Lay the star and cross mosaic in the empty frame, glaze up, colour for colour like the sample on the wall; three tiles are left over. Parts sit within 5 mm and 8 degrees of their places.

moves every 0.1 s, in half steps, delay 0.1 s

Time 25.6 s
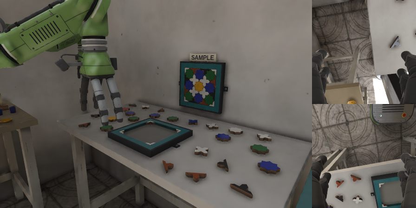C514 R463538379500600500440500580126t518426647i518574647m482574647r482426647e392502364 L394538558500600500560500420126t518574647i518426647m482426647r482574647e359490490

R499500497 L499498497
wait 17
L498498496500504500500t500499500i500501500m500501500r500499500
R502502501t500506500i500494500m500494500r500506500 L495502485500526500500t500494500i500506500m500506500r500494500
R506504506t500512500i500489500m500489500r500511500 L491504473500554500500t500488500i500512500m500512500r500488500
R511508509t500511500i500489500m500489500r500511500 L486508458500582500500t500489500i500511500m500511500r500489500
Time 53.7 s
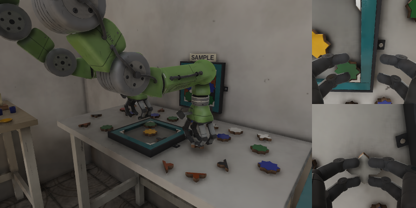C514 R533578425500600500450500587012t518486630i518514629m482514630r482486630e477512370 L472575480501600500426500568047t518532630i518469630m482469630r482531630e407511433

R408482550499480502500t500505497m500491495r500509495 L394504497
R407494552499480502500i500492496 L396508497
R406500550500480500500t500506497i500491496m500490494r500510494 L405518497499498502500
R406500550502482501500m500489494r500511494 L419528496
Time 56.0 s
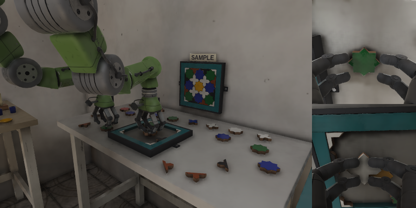C514 R493580447500600500427500568012t518486630i518514630m482514630r482486630e466514374 L439585479500600500426500567047t518532630i518469630m482469630r482531630e389516421

R501508496 L503508500
R500508497 L500510500
R498510499500500500500 L498510499
R500510500 L500508497
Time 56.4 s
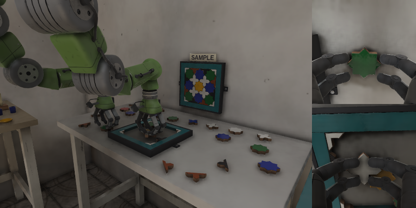C514 R493583447500600500427500568012t518486630i518514630m482514630r482486630e466514374 L440587480500600500425500566047t518532630i518469630m482469630r482531630e389517421

R500510500 L500506497
R500508500 L498504499
hold
hold
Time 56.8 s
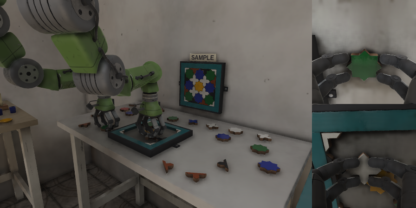C514 R493584447500600500427500568012t518486630i518514630m482514630r482486630e466514375 L440588480500600500425500566047t518532630i518469630m482469630r482531630e389517422

R498498499 L500498497
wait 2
Rt500508495i500488493m500487492r500513492 Lt500498500i500502500m500502500r500498500
Rt500503499i500495498m500495498r500505498 L498502499t500496500i500505500m500505500r500496500
Rt500499500i500501500m500501500r500499500 Lr500496500
R500498497 Lt500494500i500505500m500505500r500496500
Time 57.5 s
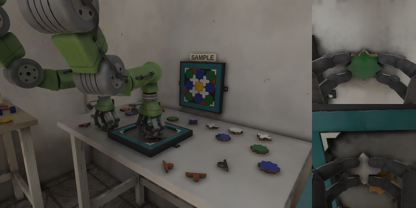C514 R493584447500600500427500568012t518486630i518514630m482514630r482486631e466514375 L440589480500600500425500566041t518529630i518472630m482472630r482528630e389517421

R500488494t500498500i500502500m500502500r500498500 Lt500497499i500505499m500505499r500495499
R501478487500498500500t500495500i500504500m500504500r500496500 L500498497t500497499i500505498m500505498
R507466464500488500500t500496500m500504500r500496500 L500496497
R516460439500474500500 L500494497
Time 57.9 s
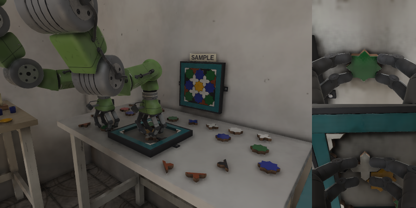C514 R493580444500600500424500565019t518482630i518517630m482517630r482483630e465514372 L440588480500600500425500566038t518527630i518474630m482474630r482527630e389517421

R521468415500462500500 L500494497
R525480402499454502500i500501501 L500492497i500504499m500504499r500495499
R525492395497450500500 L500488500t500497498i500505498m500505498r500494498
R527498393498450499500 L498486499t500496498i500506498m500506498
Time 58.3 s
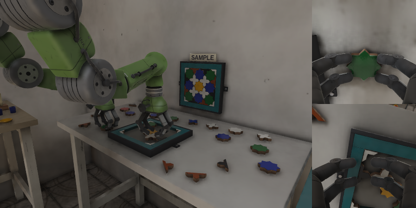C514 R499575422500600501406500535022t518481630i518519631m482519630r482481631e461516357 L440587480500600500425500566038t518527630i518474630m482474630r482527630e389517421

R527504393498450499500 L501482498i500507498m500507498r500493497
R526508398498450499500 L505476494t500495498i500508497m500508497r500492497
R523518406498452499500 L519462485t500494498i500509497m500509497r500491497
R520528416498456499500 L536454471i500510496m500510496r500490496
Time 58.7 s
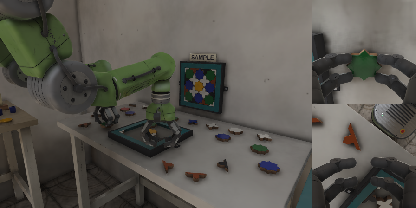C514 R504578402500600501400500500022t518481630i518519631m482519630r482481631e454515345 L442580477500600500425500566038t518527630i518474630m482474630r482527630e389516421

R513538440498464499500 L555460458500502500500t500493497i500511496r500489495
R507538464498474499500 L566472452m500511496r500488495
R503524484498486499500 L570486447500502500500t500492497i500512495m500512495
L571498446i500513494m500513494r500487494
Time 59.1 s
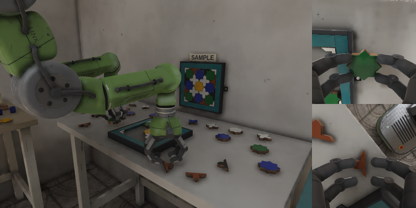C514 R506584395500600500401500484022t518481630i518519631m482519630r482481631e450516342 L454576468500600501426499567038t518527630i518474630m482474630r482527630e393514422

L567506447498502499500t500491496i500514494m500514494r500486494
L561512452t500490496i500515494m500515494r500485493
L543518463498502499500i500516493m500516493r500484492
L530518475t500489495
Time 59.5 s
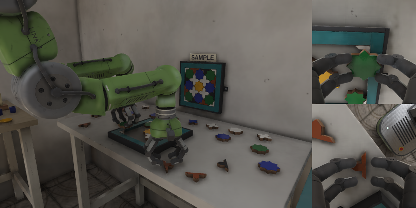C514 R506584395500600500401500484022t518481630i518519631m482519630r482481631e450516342 L467578459500600500427499568037t518527630i518474630m482474630r482527630e399513423

L513512488
hold
hold
hold
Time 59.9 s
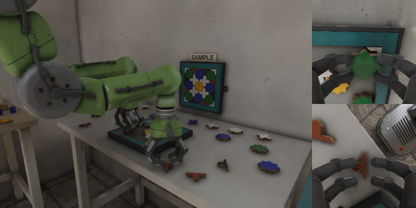C514 R506584395500600500401500484022t518481630i518519631m482519630r482481631e450516342 L469580457500600500427500568037t518527630i518474630m482474630r482527630e400513423

hold
R500500500
R500504500 L500502500
R499508502500498500500 L502506501
R500510503 L502506501
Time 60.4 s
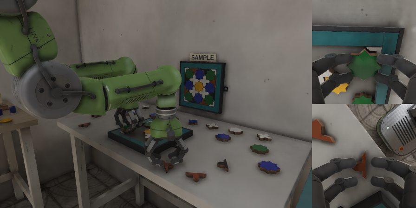C514 R506585395500600500401500484022t518481630i518519631m482519630r482481631e451516342 L470581457500600500427500568037t518527630i518474630m482474630r482527630e400514423

R500510503 L500508500
R498510499 L498510499
R497508497 L498510499
R498506499 L496510499
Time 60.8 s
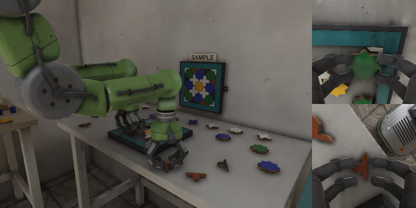C514 R506587396500600500401500483022t518481630i518519631m482519630r482481631e451516343 L470583458500600500427500568037t518527630i518474630m482474630r482527630e401514423

R499506502 L496510499
hold
R498500499
hold
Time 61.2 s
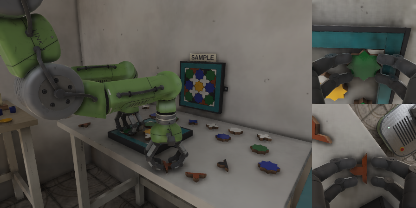C514 R506588396500600500401500483022t518481630i518519631m482519630r482481631e451517343 L470584458500600500427500568037t518527630i518474630m482474630r482527630e401514423

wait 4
R497500500
hold
hold
hold
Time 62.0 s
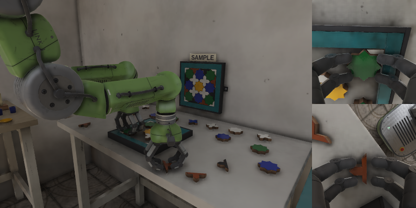C514 R506588396500600500401500483021t518481630i518519631m482519630r482481631e451517343 L470584458500600500427500568037t518527630i518474630m482474630r482527630e401514423

Rt500505500i500495500m500496500r500504500 Lt500494498i500510497m500509497r500490496
R498500499m500495500r500505500 Lt500499500i500502500m500502500r500498500
Rt500505500i500495500r500505500 Lt500501500i500499500m500499500r500501500
Rt500503500i500495500m500495500r500505500 L497498500t500502500i500498500m500498500r500502500
Rt500502500i500495500m500495500r500505500 L494488500t500503500i500497500m500497500r500503500
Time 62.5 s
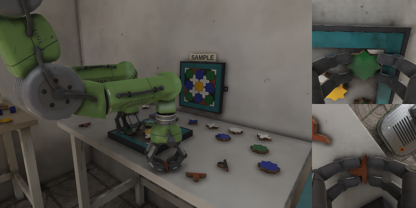C514 R506589396500600500401500483010t518487630i518513631m482514630r482487631e451517343 L469584458500600500427500568039t518528631i518473630m482473630r482527630e401514423

Rt500503500i500495500m500495500r500505500 L488478505t500504500i500496500m500496500r500504500
Rt500503500i500495500m500495500r500505500 L466466518500502500500
Rt500504500i500495500m500500501r500501500 L440458532500504500500
Rt500500499i500497498m500498498r500502498 L418468542500504500500i500499500m500499500
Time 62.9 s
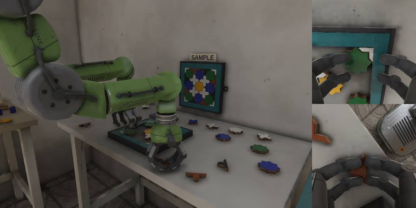C514 R506588396500600500401500483003t518489631i518509632m482510631r482490631e451516343 L461577463501600500428501570046t518532631i518469630m482469630r482531630e396514422

R497498500t500502498i500494496m500494496r500506496 L407482549500504500500i500499500m500499500
R497490500 L403494553500506503500e462508483
R496478505500498500500 L402498555500506503500e469510484
R489458519500490500500t500503498m500494497r500507496 L400500554502506501500e475506483
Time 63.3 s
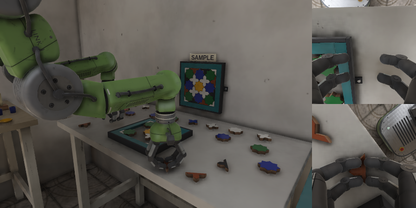C514 R506586396500600500401500483003t518489630i518508631m482510630r482490630e451517343 L443575472501600499431501572047t518532631i518469630m482469630r482531630e388515419

R477444536500482500500i500494496m500493497r500508496 L400500554502506501500e481502486
R467448553500472500500t500504497i500493495m500492496 L400502554502506501500e489504491
R458462567500466500500i500492495m500492495r500509495 L403506553502506501500
R454480577500464503500t500505497i500491494m500491495r500510494 L410518549
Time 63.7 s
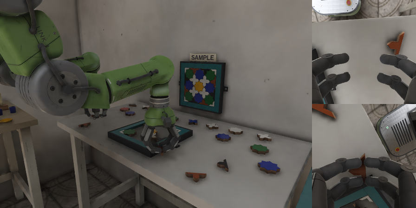C514 R498576409501600500408500462003t518489630i518508631m482509630r482490631e454515345 L420576485501600500434501575047t518532631i518469630m482469630r482531630e385516417

R452492580500464503500m500491494r500511493 L422528544502504501500
R453498581502464501500 L444538531500504503500
R453502578502464501500 L467538516500504503500
R454506574502466501500 L485524508
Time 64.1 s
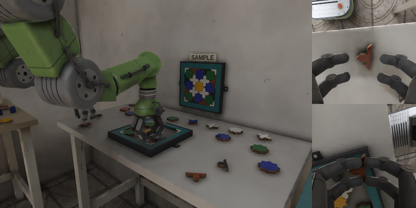C514 R489576424500600499419500441003t518489630i518508631m482509630r482490631e459515354 L410583491500600499436501577047t518532631i518469630m482469630r482531630e385517418

R459512565502470501500 L496508502
R469516547502476501500
R481518531503482500500
R491514513 L500498497
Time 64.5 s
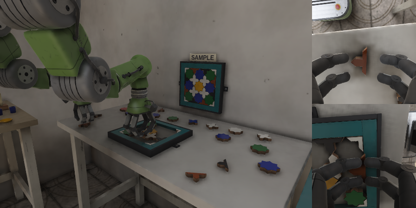C514 R483579436500600499431500427003t518489630i518508631m482509630r482490631e460515362 L409584491500600499436500577047t518532631i518469630m482469630r482531630e385517418

R496504505
hold
hold
hold
hold
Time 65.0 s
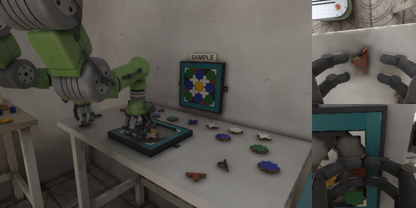C514 R482580436500600500432500427003t518489630i518508631m482509630r482490631e460515362 L409584491500600499436500577047t518532631i518469630m482469630r482531630e385517418

R501500496500498500500
hold
R503500497500500500500
hold
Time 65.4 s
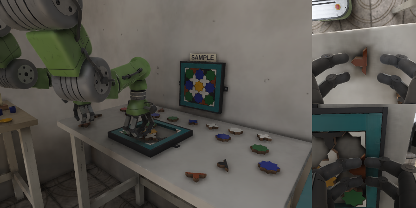C514 R483580436500600500432500426003t518489630i518508631m482509630r482490631e460515362 L410584491500600499436500577047t518532631i518469630m482469630r482531630e385517418

R500498497
hold
R498502499 L500500500t500495500i500505500m500505500r500495500
R502506501 L500502500t500489500i500511500m500511500r500489500
R502508501 L502504501t500489500i500512500m500512500r500488500
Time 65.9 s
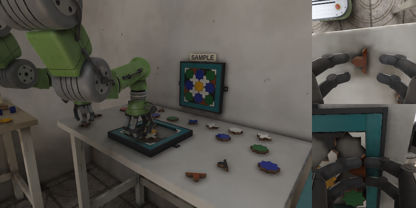C514 R483580436500600500432500427003t518489630i518508631m482509630r482490631e460515362 L410584491500600499436500577038t518527631i518473630m482473630r482527630e385517419

R501510498 L500504500t500490500i500510500m500510500r500490500
R501510498 Lt500501499i500502499m500502499r500499499
R500510497 Lt500503500i500502500m500502500r500498500
R498510496 L500500497t500500501i500502500m500502500r500498500
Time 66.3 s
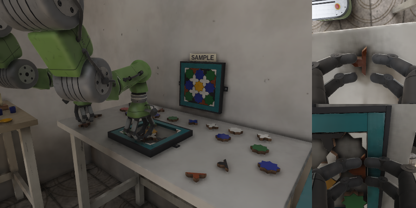C514 R483583436500600500432500427003t518489630i518508631m482509630r482490631e460515363 L410585492500600499436500577025t518522630i518481630m482481630r482519630e385517419

R498510496 Lt500496501r500497501
L500502497t500499500i500501500m500501500r500499500
R498500499 Lt500497498i500505498m500505498r500495498
L500502500t500497499i500501500m500501500r500499500
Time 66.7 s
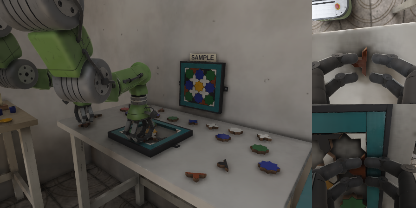C514 R483584436500600500432500427003t518489630i518508631m482509630r482490631e460515363 L410586491500600499436500577020t518519631i518484630m482484630r482516630e385517419

Lt500497499i500503499m500502499r500497499
L498502499t500496499i500506498m500506498r500494498
Lt500500501i500498501m500499501r500502501
L500502497m500497502
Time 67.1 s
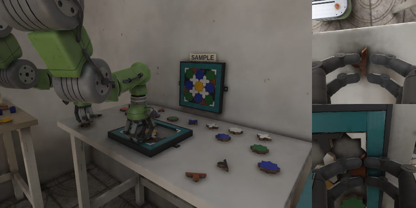C514 R483584436500600500432500427003t518489630i518508631m482509630r482490631e460515362 L410586492500600499436500577013t518516630i518486629m482487629r482513629e385517419

Li500496502
L500504497
L498506499
L498506499
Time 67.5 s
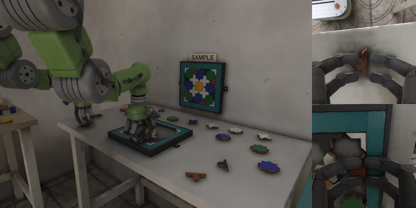C514 R483584436500600500432500427003t518489630i518508631m482509630r482490631e460515362 L410587492500600499436500577017t518517631i518484631m482484631r482517631e385518419

L500506497
hold
hold
Lt500498500i500501500m500501500r500499500
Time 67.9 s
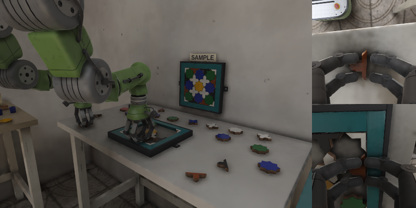C514 R483584436500600500432500427003t518489630i518508631m482509630r482490631e460515362 L410588491500600499436500577017t518516631i518484631m482484631r482517631e385518419

Rt500502499i500496498m500496498r500506497 L500500500t500494500i500505500m500505500r500495500
Rt500499500i500500501m500500501r500501500
Ri500501500m500501500r500499500 Lt500496500i500505500m500505500r500495500
R500498497t500498500i500502500m500502500r500498500 Lt500497500i500505500m500505500r500495500
R501488496t500497500i500504500m500504500r500496500 Lt500497500i500505500m500505500r500495500
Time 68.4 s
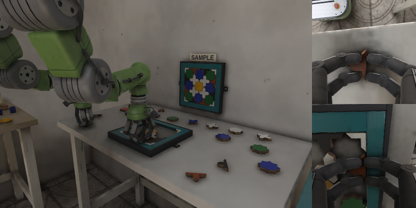C514 R483584436500600500432500427005t518488630i518509631m482510631r482489631e460515362 L410589492500600499436500577005t518511631i518489631m482489631r482511631e385518419

R508476488t500495500i500508500m500506500r500494500 Lt500501500i500500499m500503500r500498500
R525464469500494500500m500505500 Lt500499498i500504497m500504497r500496497
R543460447500486500500 L500498497t500497497i500506496m500505496r500495496
R559468429500478500500m500502500 L501490496t500497498i500505498
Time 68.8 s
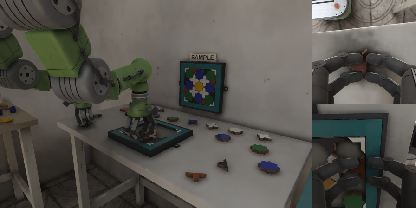C514 R486579432500600500434500425016t518484630i518516631m482515631r482484631e460515358 L410589492500600499436500577004t518510630i518491630m482491631r482510631e385518419

R568484416499474502500t500500501 L505476494r500495497
R572494412497472500500 L523454489503498500500i500505498m500506497r500494497
R572498412498472499500 L544442483t500497498i500506497m500506496r500493496
R573500413500472497500 L568448471500496500500t500496497i500507496m500507495r500492495
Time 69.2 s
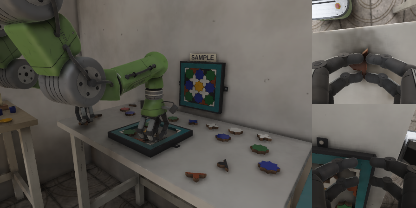C514 R502575413499600500452500412017t518483631i518517631m482516631r482483631e458514350 L415580490500600501436499576003t518510630i518491630m482491630r482510630e385516418

R573502413498472499500 L586464466498494499500m500508495r500491495
R573502413498472499500 L595482461498494499500t500495497i500508495m500509495r500490494
R571506413498472499500 L598494461498494499500i500509495
R568516419498472499500 L601498461498494499500
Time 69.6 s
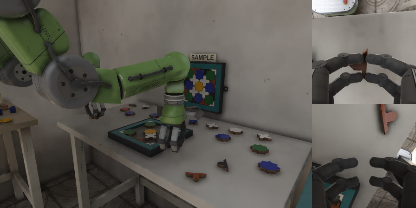C514 R516576397499600501468501405017t518483631i518517631m482517631r482483631e457513348 L431576483500600501433499574003t518510630i518491630m482491630r482510630e388515420

R559530429498474499500 L599500459498494499500
R541538450498480499500 L599500459
R523538470498486499500 L598500461498496499500
R509524487 L593504464498494499500
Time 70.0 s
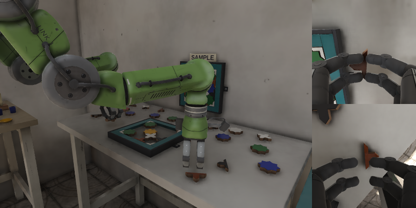C514 R527582385499600500484500401017t518483631i518517631m482517631r482483631e459514349 L452576475499600500430499572003t518510630i518491630m482491630r482510630e396513425

R501508496500498497500 L581512468500494497500
L561518473501496498500
L540520482
L519512490
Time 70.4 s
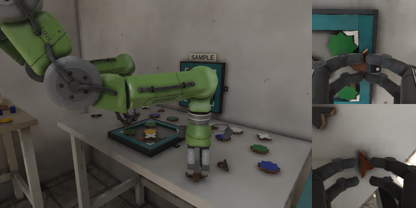C514 R528584384500600500486500401017t518483631i518517631m482517631r482483631e459514349 L468579469499600501428499569003t518510630i518491630m482491630r482510630e404512427

L504504498
hold
L497498500498498499500
hold
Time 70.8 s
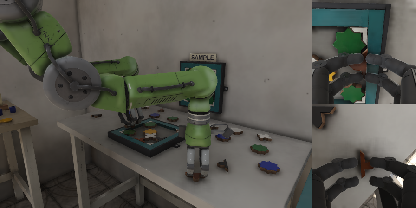C514 R528584384500600500486500401017t518483631i518517631m482517631r482483631e459514349 L470580468500600500427499569003t518510630i518491630m482491630r482510630e404512428

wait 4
R497498500
hold
hold
hold
R497502500 L500502500
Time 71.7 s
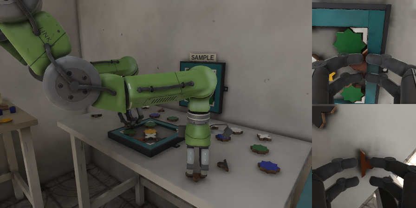C514 R528584384500600500486500401017t518483631i518517631m482517631r482483631e459514349 L470580468500600500427500568003t518510630i518491630m482491630r482510630e404512428

R499506502500498500500 L500504500
R500508503 L500506500
R502510501 L500508500
R500510500 L500510500
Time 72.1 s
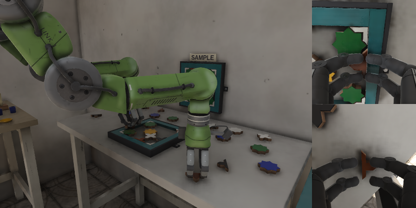C514 R528586384500600500487500401017t518483631i518517631m482517631r482483631e460514349 L470581468500600500427500568003t518510630i518491630m482491630r482510630e405512428

R500508500 L498510499
R498508499 L498510499
R498506499 L498510499501498498500
R498504499 L497508497
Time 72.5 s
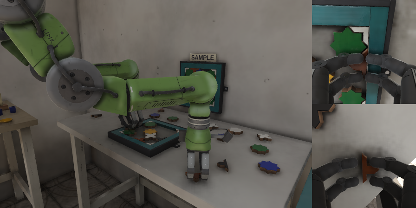C514 R528588384500600500487500401017t518483631i518517631m482517631r482483631e460515349 L470584468500600500426500568003t518510630i518491630m482491630r482510630e405513428

R498502499
hold
hold
R497500500t500502500i500498500m500498500r500502500 Lt500496498i500507496m500508495r500491494
Rt500505500i500495500m500495500r500505500 Lt500498499i500503498m500504498r500496498
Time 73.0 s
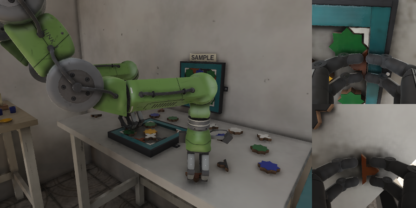C514 R528588384500600500487500401016t518484631i518517631m482516631r482484631e460515349 L470584468500600500426500568003t518510630i518491630m482491630r482510630e405513428

Rt500505500i500495500m500495500r500505500 Lt500501500i500499500m500499500r500501500
Rt500504500i500495500m500495500r500505500 L497498500
Rt500504500i500495500m500495500r500505500 L495488503t500502500i500498500m500498500r500502500
Ri500495500m500495500r500505500 L489476509500502500500t500505500i500495500m500495500r500505500
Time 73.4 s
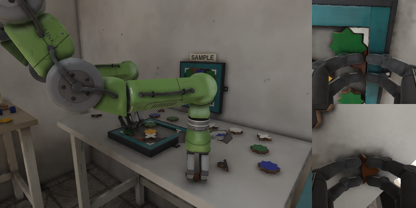C514 R528588384500600500487500401005t518490631i518511631m482510631r482490631e460515349 L470584468500600500426500568005t518511630i518490630m482490630r482511630e404513428

Rt500501500i500499500m500499500r500501500 L472464529500508500500t500505500i500493500m500494500r500506500
Rt500501498i500496497m500496497r500504497 L452458549500514500500t500504500m500495500e485502508
R497490500t500502497i500494496m500494496r500506496 L434468567499518502500r500502500e480504511
R496476505500502500500 L422482578499522502500e481504515
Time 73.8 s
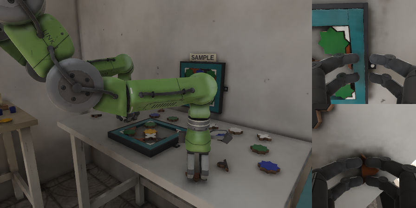C514 R528588384500600500487500401003t518490630i518509630m482509631r482490631e460515349 L461576478500600500433500574016t518516630i518484630m482484630r482516630e401513429

R495460517500516500500 L418494582500524500500e483502520
R494450532500534500500t500503498m500494496r500507496 L416498584502526501500e486500522
R489452546500550500500i500494496m500493496r500508495 L419498583502526501500
R487462558500562500500t500504498i500493496m500492496 L419500583502524501500
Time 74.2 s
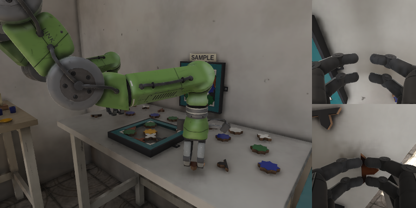C514 R527579391500600500466500406003t518490630i518509630m482509631r482490631e460514350 L444575495500600499447501585017t518516630i518483630m482484630r482516630e398513434

R486476565500566500500i500492496m500491495r500509495 L419500583502524501500
R485486569500566500500t500505497i500491495m500491494r500510494 L418500582502524501500
R485494569500566500500m500490494r500511493 L419500583502526501500
R482498569502568501500 L419504581502524501500
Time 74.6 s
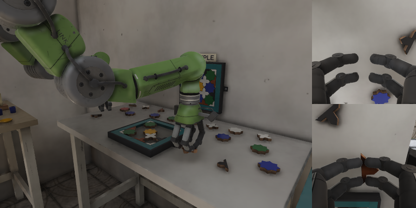C514 R523575407500600499422500438003t518490630i518509630m482509631r482490631e465514355 L425576515500600499466501594017t518516630i518483630m482484630r482516630e396512443

R483500568502568501500 L426514576502522501500
R485498569502568501500 L435526565502522501500
R485498569500566500500 L455534546503518500500
R485498569500566500500 L473536524503512500500
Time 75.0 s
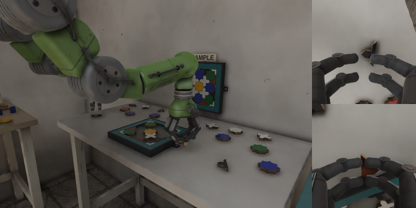C514 R520575420500600499403500476003t518490630i518509630m482509631r482490631e469514363 L414581527501600499478501598017t518516630i518483630m482484630r482516630e394509453

R483498568503568500500 L489524509
R485498566503568500500 L497508500502502501500
R485502566502566501500
R486504568502566501500
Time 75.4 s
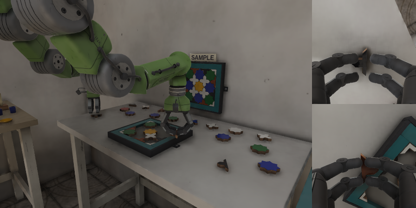C514 R517576435500600499403500525003t518490630i518509630m482509631r482490631e473513372 L412584529500600500481500598017t518516630i518483630m482484630r482516630e394509455

R486506562501564498500
R487510555501558498500
R490516542503546500500
R493516526502534501500
